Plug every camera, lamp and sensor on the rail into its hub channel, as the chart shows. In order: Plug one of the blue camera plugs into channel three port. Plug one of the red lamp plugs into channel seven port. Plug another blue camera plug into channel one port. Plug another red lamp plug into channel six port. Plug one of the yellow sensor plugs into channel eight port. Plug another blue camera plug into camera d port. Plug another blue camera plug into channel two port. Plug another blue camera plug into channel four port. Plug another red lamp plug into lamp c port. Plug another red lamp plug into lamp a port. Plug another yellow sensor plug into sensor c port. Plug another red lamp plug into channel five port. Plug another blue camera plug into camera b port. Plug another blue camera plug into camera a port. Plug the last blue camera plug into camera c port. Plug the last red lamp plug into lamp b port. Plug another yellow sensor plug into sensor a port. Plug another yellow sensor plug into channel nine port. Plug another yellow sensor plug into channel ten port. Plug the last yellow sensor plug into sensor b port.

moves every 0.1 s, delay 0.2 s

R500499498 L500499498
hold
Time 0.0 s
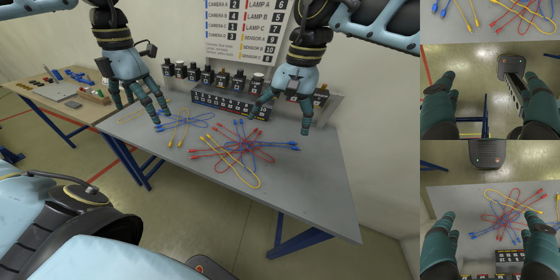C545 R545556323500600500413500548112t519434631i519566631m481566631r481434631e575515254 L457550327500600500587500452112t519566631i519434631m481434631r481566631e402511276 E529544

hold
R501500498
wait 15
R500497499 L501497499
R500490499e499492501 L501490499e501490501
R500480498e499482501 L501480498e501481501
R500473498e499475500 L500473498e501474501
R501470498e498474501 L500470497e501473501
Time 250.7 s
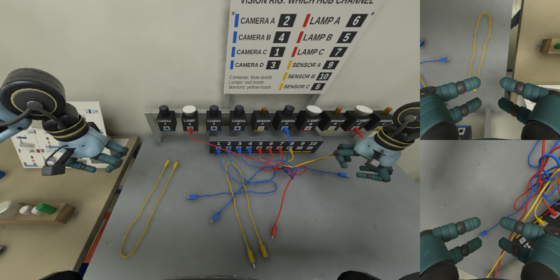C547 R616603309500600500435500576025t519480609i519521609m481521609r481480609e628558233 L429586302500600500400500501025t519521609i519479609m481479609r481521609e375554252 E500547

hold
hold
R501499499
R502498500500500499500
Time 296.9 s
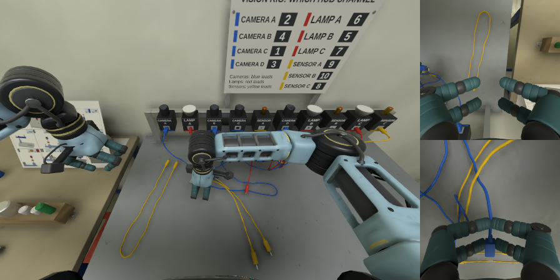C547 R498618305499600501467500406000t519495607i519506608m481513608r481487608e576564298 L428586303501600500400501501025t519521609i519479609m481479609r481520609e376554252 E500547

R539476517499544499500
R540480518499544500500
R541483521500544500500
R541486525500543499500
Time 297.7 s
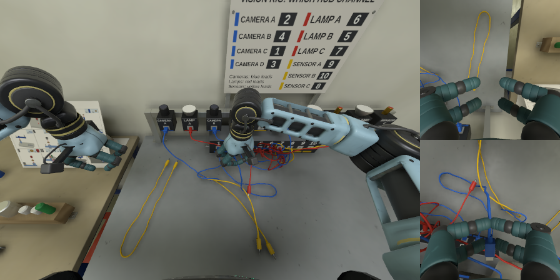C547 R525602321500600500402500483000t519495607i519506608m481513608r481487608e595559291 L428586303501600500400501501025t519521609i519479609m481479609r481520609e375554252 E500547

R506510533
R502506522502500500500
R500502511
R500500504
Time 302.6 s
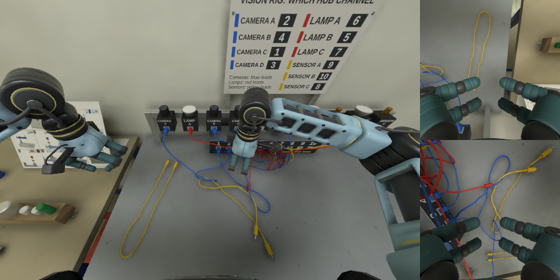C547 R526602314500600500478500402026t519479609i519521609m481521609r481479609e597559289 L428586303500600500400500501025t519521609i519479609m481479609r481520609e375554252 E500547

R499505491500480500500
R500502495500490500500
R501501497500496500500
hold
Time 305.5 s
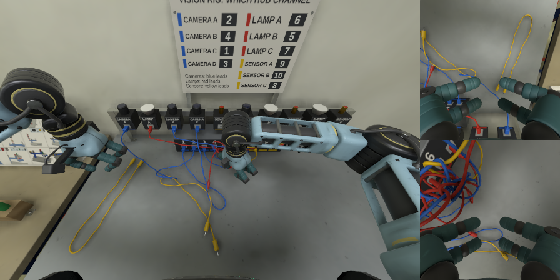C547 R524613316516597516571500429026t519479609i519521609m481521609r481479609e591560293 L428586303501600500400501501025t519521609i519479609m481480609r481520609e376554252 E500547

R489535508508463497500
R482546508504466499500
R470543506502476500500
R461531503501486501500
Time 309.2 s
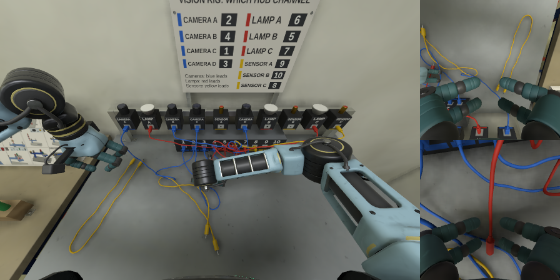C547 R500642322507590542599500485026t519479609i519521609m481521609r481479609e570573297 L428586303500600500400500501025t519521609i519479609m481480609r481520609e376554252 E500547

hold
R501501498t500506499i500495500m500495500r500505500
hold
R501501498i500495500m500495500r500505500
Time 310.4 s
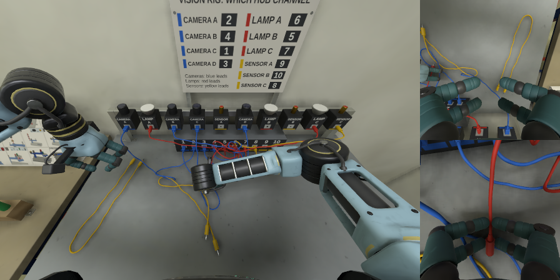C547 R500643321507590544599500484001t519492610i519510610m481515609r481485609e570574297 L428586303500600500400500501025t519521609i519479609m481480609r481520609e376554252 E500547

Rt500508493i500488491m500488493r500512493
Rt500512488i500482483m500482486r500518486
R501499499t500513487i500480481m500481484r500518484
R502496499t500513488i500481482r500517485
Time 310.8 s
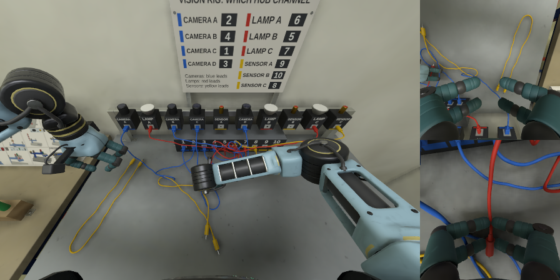C547 R500643321507590544599500484000t519493609i519509609m481512608r481488608e570574297 L428586303501600500400500501025t519521609i519479609m481480609r481520609e376554252 E500547

R504491499t500512489i500482483
R507486498i500482484m500483485e506489502
R510482497
R513481497
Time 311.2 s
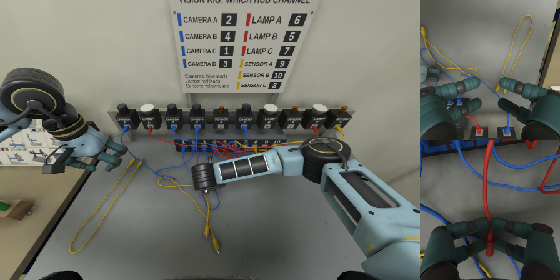C547 R501640321507590544599500484000t519494609i519508608m481512608r481489608e571572297 L428586303501600500400501501025t519521609i519479609m481480609r481520609e376554252 E500547

R514483496
R511488497
hold
hold
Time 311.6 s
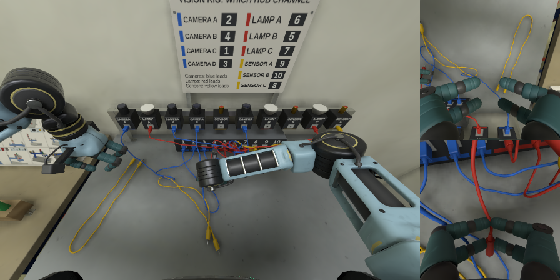C547 R505634320507590544599500484000t519494609i519508608m481512608r481489608e576568297 L428586303501600500400501501025t519521609i519479609m481480609r481520609e376554252 E500547

hold
R501497499499502500500
R505487497495507501500
R509475494490515503500
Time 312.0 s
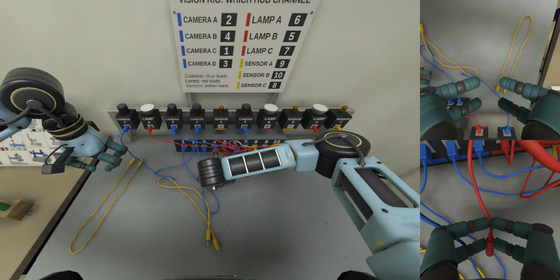C547 R505634320508590543599499484000t519494609i519508608m481512608r481489608e576568297 L428586303501600500400501501025t519521609i519479609m481480609r481520609e376554252 E500547

R514460492485526506500
R517450491482535508500
R517451493483541509500
R516459496487545508500
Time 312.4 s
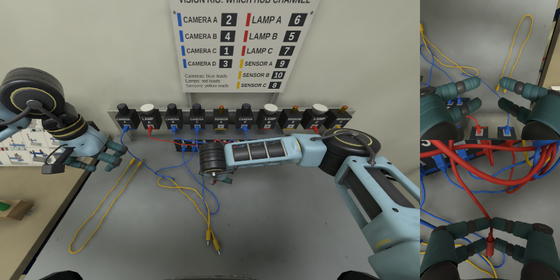C547 R509622318511596526591501458000t519494608i519508608m481512608r481489608e580565297 L428586303501600500400501501025t519521609i519479609m481480609r481520609e376554252 E500547

R514467499491547507500e509482499
R513471500493548507500
R512472501495549507500
R512474501497549507500
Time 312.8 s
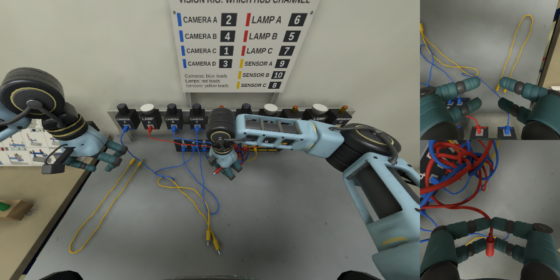C547 R514609317510599508554501416000t519494608i519508608m481512608r481489608e583560296 L428586303501600500400501501025t519521609i519479609m481480609r481520609e376554252 E500547

R513476502498548507500
R514478502499548507500
R517483502500548505500
R520488503500548503500
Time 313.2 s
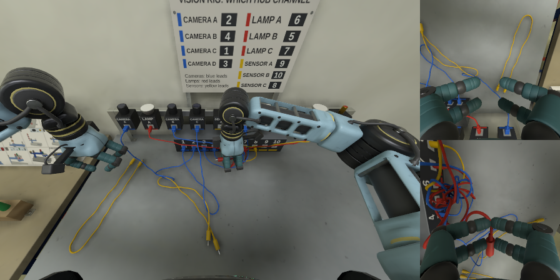C547 R518600317503600501496501400000t519494608i519508608m481512608r481489608e589558294 L428586303501600500400501501025t519521609i519479609m481480609r481520609e376554252 E500547

R523493503500548501500
R525496504500549500500
R526498504500549500500
R526498504500548500500
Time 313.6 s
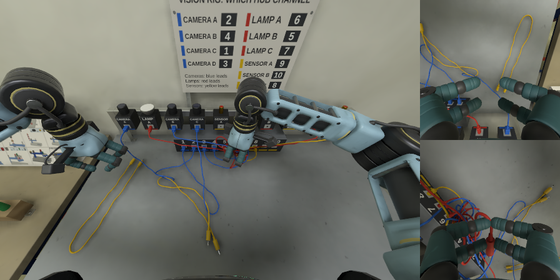C547 R526597319500600500440500420000t519494608i519508608m481512608r481489608e595557291 L428586303501600500400501501025t519521609i519479609m481480609r481520609e375554252 E500547

R525498503500546500500
R523498503500543499500
R518498502500534499500
R513498501500523499500
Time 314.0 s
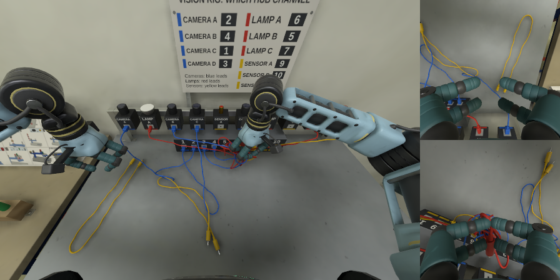C547 R534596320500600500406500465000t519494608i519508608m481512608r481489608e601557286 L428586303501600500400501501025t519521609i519479609m481480609r481520609e375554252 E500547

R507499500500512500500
hold
hold
hold
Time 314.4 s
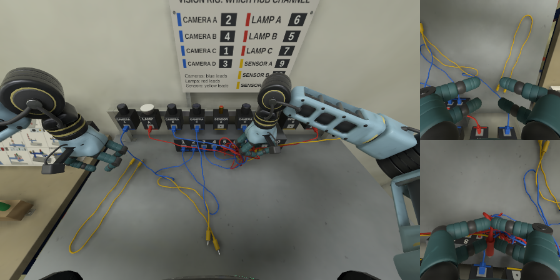C547 R537596321500600500401500486000t519494608i519508608m481512608r481489608e603557285 L428586303500600500400500501025t519521609i519479609m481480609r481520609e375554252 E500547

R511501502500502500500
R523503505501504500500
R540506510501507500500
R551509514500509500500
R552512521500508500500e519501480
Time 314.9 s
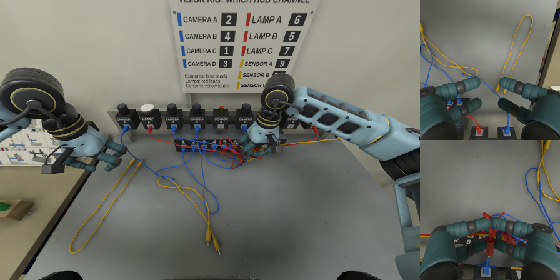C547 R542597322500600500401500489000t519494608i519508608m481512608r481489608e607558281 L428586303501600500400501501025t519521609i519479609m481480609r481520609e376554252 E500547

R546515528500506500500e510500489
R532518533500502499500
R519518535501499499500
R509514527
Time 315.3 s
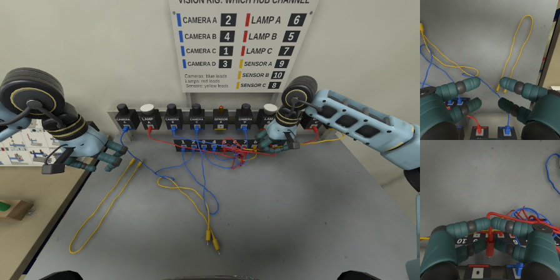C547 R559601331499600500400499498000t519494608i519508608m481512608r481489608e611558277 L428586303500600500400500501025t519521609i519479609m481480609r481520609e375554252 E500547

R505509518501498499500
R503504509
hold
hold
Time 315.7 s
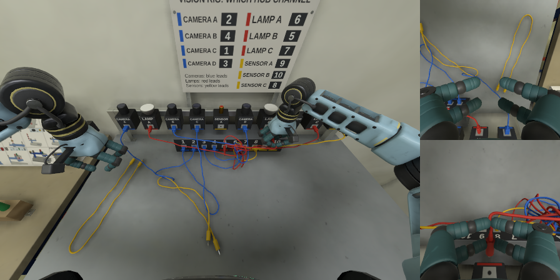C547 R563606340500600499400500497000t519494608i519508608m481512608r481489608e609559279 L428586303500600500400500501025t519521609i519479609m481480609r481520609e376554251 E500547

R501500500
hold
hold
hold
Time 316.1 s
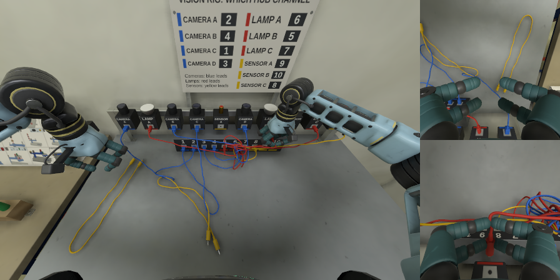C547 R563606341501600500400501496000t519494608i519508608m481512608r481489608e608559280 L428586303500600500400500501025t519521609i519479609m481480609r481520609e375554252 E500547

R500497506
R499495513
R498496517
R499498515
R500499511
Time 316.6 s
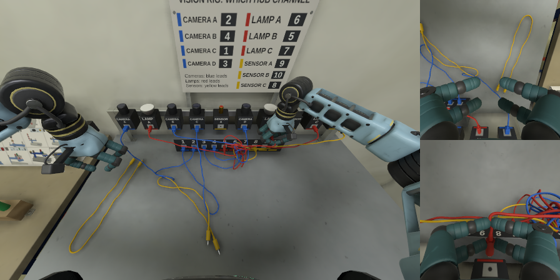C547 R563606344501600500400501496000t519494608i519508608m481512608r481489608e606559283 L428586303500600500400500501025t519521609i519479609m481480609r481520609e375554252 E500547

R501499508
R501499507
R501499507
R500499505
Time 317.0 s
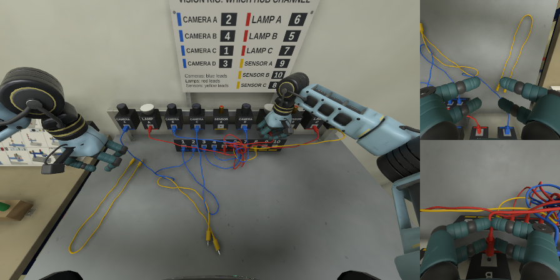C547 R562605348501600500400501496000t519494608i519508608m481512608r481489608e603559285 L428586303500600500400500501025t519521609i519479609m481480609r481520609e375554252 E500547

hold
R501500502
hold
hold
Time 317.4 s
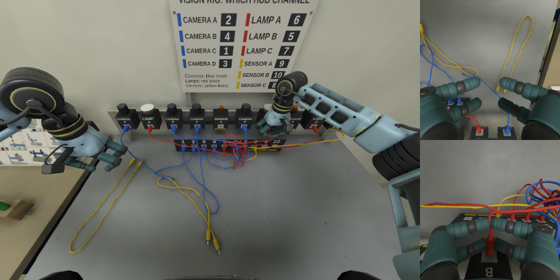C547 R562605350501600500400501496000t519494608i519508608m481512608r481489608e602559286 L428586303500600500400500501025t519521609i519479609m481480609r481520609e375554252 E500547

R501500503
R501499505
R501499508
R501499510
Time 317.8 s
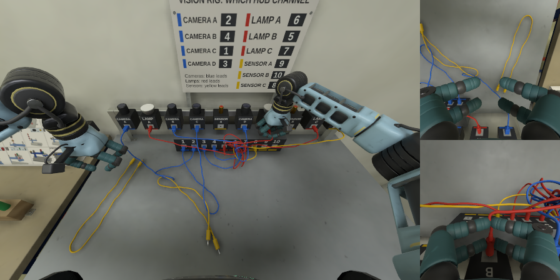C547 R562605351501600500400501496000t519494608i519508608m481512608r481489608e602559286 L428586303500600500400500501025t519521609i519479609m481480609r481520609e375554252 E500547

hold
hold
hold
R501500502t500511490
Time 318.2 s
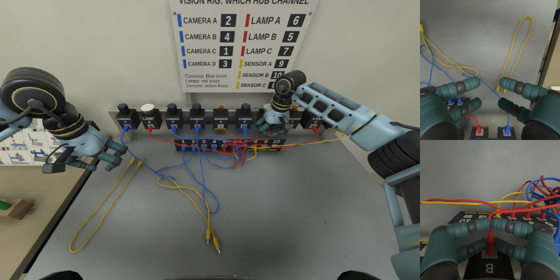C547 R562605353501600500400501496000t519494608i519508608m481512608r481489608e601559288 L428586303500600500400500501025t519521609i519479609m481480609r481520609e376554253 E500547

R501498498t500506494i500489490m500488490r500511491
R500488493t500495499i500502497m500499497r500500498
R500476485500499501500t500489500i500511500m500508500r500492501
R496470464500489501500t500486502i500513502m500509501r500491502
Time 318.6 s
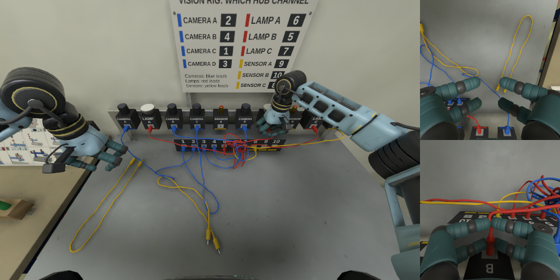C547 R563605352501600500400501496000t519494608i519508608m481512608r481489608e602558287 L428586303500600500400500501025t519521609i519479609m481480609r481520609e375554253 E500547

R493473442500478501500t500488502i500511502r500491502
R488483429499466500500t500495501i500505501m500504501r500496501
R485494428499459500500
R479505439498454500500
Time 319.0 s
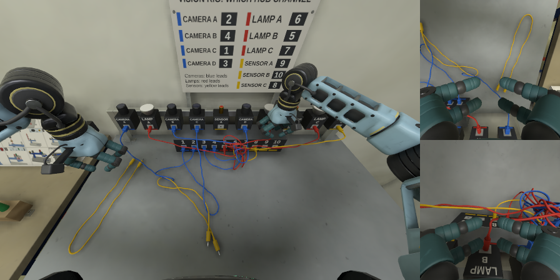C547 R561596338500600502402500480025t519479609i519520609m481520609r481480609e610556278 L428586302501600500400501501025t519521609i519479609m481480609r481520609e375554251 E500547

R474511451498452500500
R471514462498451500500e499503501
R469515468498451500500
R468516471498451500500
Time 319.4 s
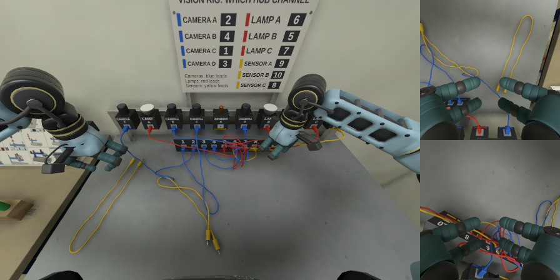C547 R553597318500600502428501431025t519479609i519521609m481521609r481480609e614558274 L428586303500600500400500501025t519521609i519479609m481480609r481520609e375554252 E500547

R468517472499451500500
R469516473500451500500
R469516472500451500500
R469516472499452500500
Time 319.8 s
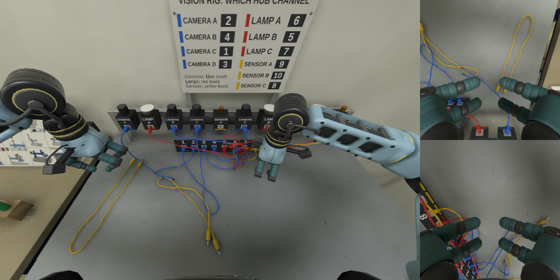C547 R541604308500600501480501402025t519479609i519521609m481521609r481480609e610560278 L428587303500600500400500501025t519521609i519479609m481480609r481520609e375554252 E500547

R469516473499452501500
R469517473499452501500e479506517
R469517473500452501500e477507517
R469516473500452500500
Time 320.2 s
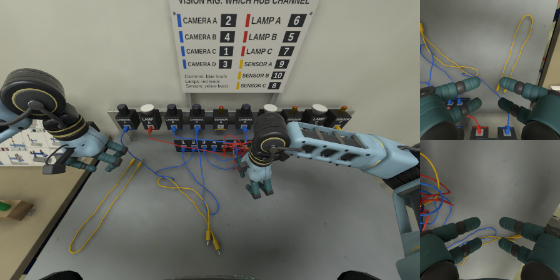C547 R530610299501600500540500408025t519479609i519521609m481521609r481480609e603564284 L428587303500600500400500501025t519521609i519479609m481480609r481520609e375554252 E500547

R468518472500452501500
R464527470500455501500
R460536469500459501500
R459543470500467500500
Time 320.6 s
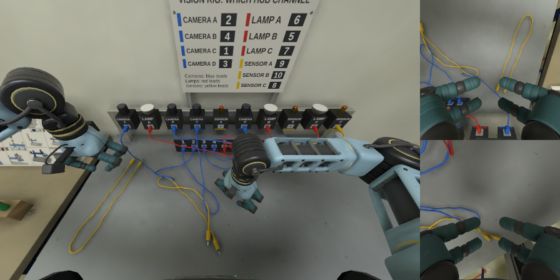C547 R518616289500600500585500447025t519479609i519521609m481521609r481480609e592567291 L428586303500600500400500501025t519521609i519479609m481480609r481520609e375554252 E500547

R462544474500475501500
R472535480500484501500
R482524487500491501500
R492513493500496501500
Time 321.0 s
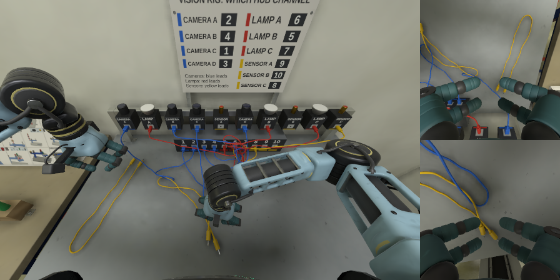C547 R504631279501600500599499484025t519479609i519521609m481521609r481480609e577575295 L428586303500600500400500501025t519521609i519479609m481480609r481520609e376554252 E500547

R497506496
hold
hold
hold
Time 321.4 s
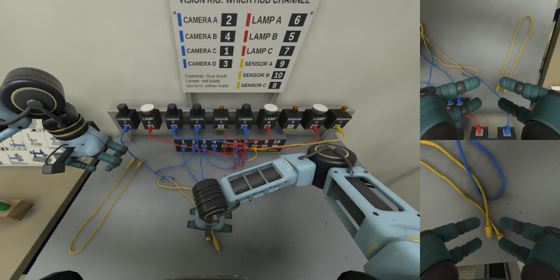C547 R500636277500600500599499490025t519479609i519521609m481521609r481480609e574577295 L428586303500600500400500501025t519521609i519479609m481480609r481520609e376554252 E500547

R497505492505499500500
R494511484509498500500
R493518479511497500500
R493522481510498500500
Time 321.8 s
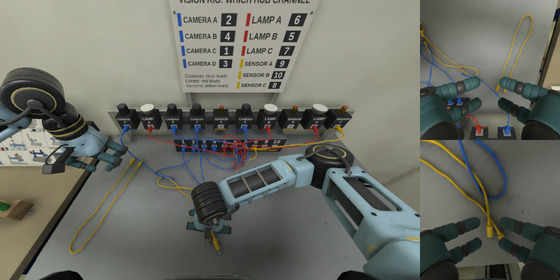C547 R499638275501600505600500491025t519479609i519521609m481521609r481480609e571578295 L428586303500600500400500501025t519521609i519479609m481480609r481520609e376554252 E500547

R496521487507499500500
R499516493
R501509499
R503504503
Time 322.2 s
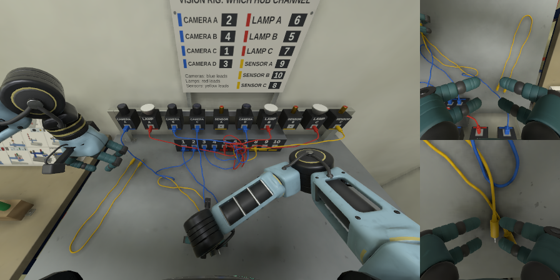C547 R497645270501599514600500492025t519479609i519521609m481521609r481480609e566582295 L428586303500600500400500501025t519521609i519479609m481480609r481520609e376554252 E500547

R505501508
R506500511
R507500513
R507500513
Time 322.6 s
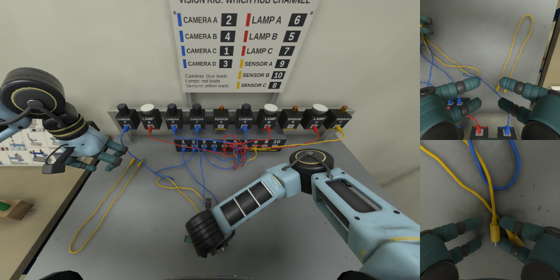C547 R498646273501599514600500493025t519479609i519521609m481520609r481480609e567581295 L428586303501600500400501501025t519521609i519479609m481480609r481520609e376554252 E500547

R506499510
R504500507
hold
R501502500
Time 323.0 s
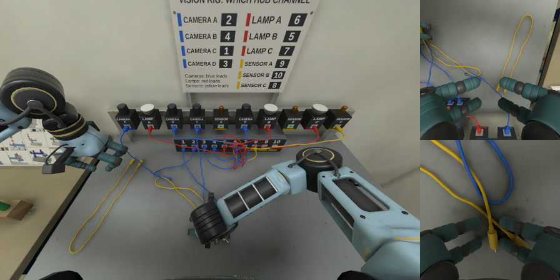C547 R500646277501599514600501493025t519479609i519521609m481520609r481480609e571580295 L428586303501600500400501501025t519521609i519479609m481480609r481520609e376554252 E500547

hold
hold
Rm500500501
Rt500503500i500498500m500498501r500502501
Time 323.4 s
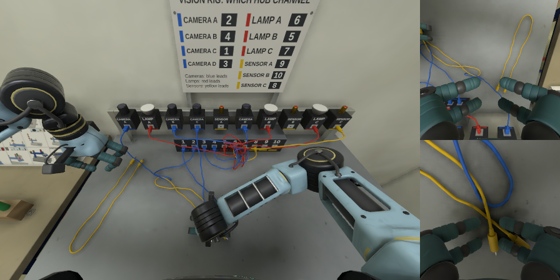C547 R500646277501599514600501493025t519479609i519521609m481520608r481480609e571580295 L428586303501600500400501501025t519521609i519479609m481480609r481520609e376554252 E500547

R502502502t500505500i500495500m500496501r500504501
R502502507t500505500m500496501r500504501
R502502508t500505500i500495500m500496501r500504501
Rt500505500i500495500m500496501r500504501
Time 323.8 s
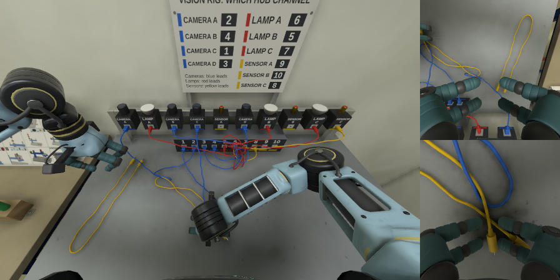C547 R500646278501599514600500493017t519484609i519517609m481517608r481483608e571579295 L428586303501600500400501501025t519521609i519479609m481480609r481520609e376554252 E500547

R501502502t500505500i500495500m500496501r500504501
Rt500505500i500495500m500501501r500499501
Rt500505500i500495500
Rt500505500i500495500
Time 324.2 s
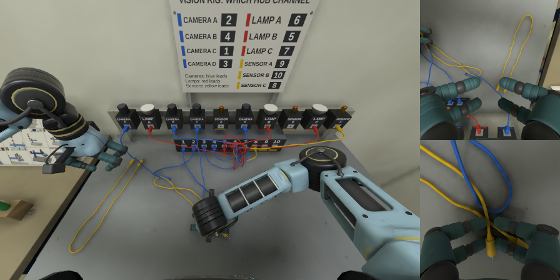C547 R500646280501599514600500493006t519489609i519512609m481514608r481487608e572579295 L428586303500600500400500501025t519521609i519479609m481480609r481520609e376554252 E500547

Rt500505500i500495500
Rt500505499i500495500
Rt500504499i500495499
Rt500502498i500498498m500500501r500501500
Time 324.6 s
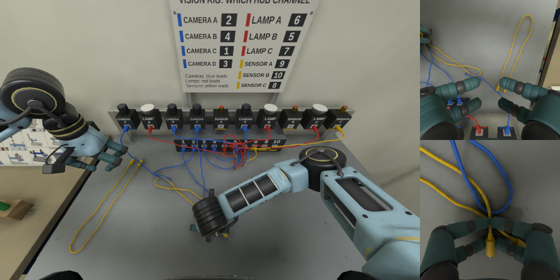C547 R500646280501599514600501493000t519494610i519508610m481514608r481486608e572579295 L428586303501600500400501501025t519521609i519479609m481480609r481520609e376554252 E500547

Rt500507494i500490492m500491495r500509495
Rt500511489i500484485m500485489r500515489
R501499499t500513488i500481482m500483486r500517486
R501495499m500484487
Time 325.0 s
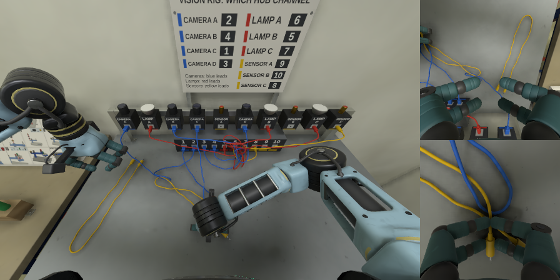C547 R500647280501599514600500493000t519494609i519507609m481512607r481488607e572579295 L428586303500600500400500501025t519521609i519479609m481480609r481520609e376554252 E500547

R501488499
R501482499
R501480499
R501482499
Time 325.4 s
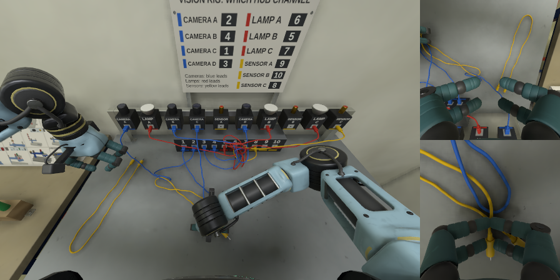C547 R501643280500599514600501493000t519495609i519506608m481512607r481489607e572578296 L428586303501600500400501501025t519521609i519479609m481480609r481520609e376554252 E500547

R501487499
hold
hold
hold
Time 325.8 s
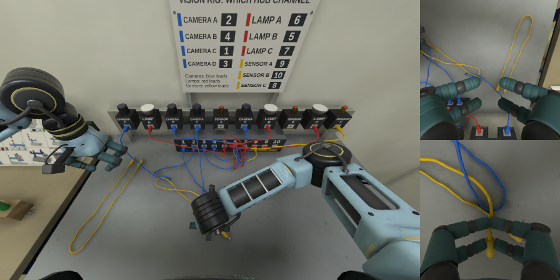C547 R501638280500599514600501492000t519495609i519506608m481512607r481489607e572576296 L428586303501600500400501501025t519521609i519479609m481480609r481520609e376554252 E500547

R503489503498508500500
R506477508496517501500
R510461515494529502500
R513451520492539502500
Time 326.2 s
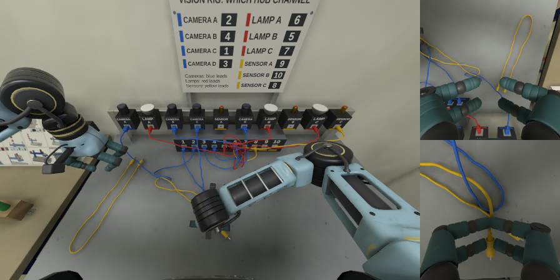C547 R501635281501599512599501484000t519495609i519506608m481512607r481489607e574575296 L428586303501600500400501501025t519521609i519479609m481480609r481520609e376554252 E500547

R514449523492545503500
R513453523493547504500
R511463522496548503500
R508473521498548501500
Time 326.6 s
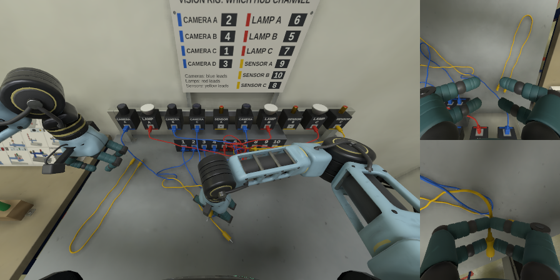C547 R506618288501600502578501438000t519495609i519506608m481511607r481489607e581570295 L428586303501600500400501501025t519521609i519479609m481480609r481520609e376554252 E500547

R507480520499548500500e506490500
R506482520500548500500e505479502
R507483520501548500500e507479501
R507483520501548500500e504482501
